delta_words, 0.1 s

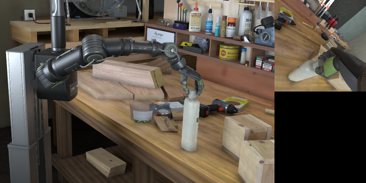R 246 467 1593, 4 100 -1, 99 -4 14, 27, tips 15 34 112, 25 78 114, 7 77 114, -11 74 112, -28 76 99. Camera 731, 1 29 96, 100 -3 0

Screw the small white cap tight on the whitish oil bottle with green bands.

R right 1 down 3 cw 28 close 16t505522491i499489499m500492499r500499500l500499500
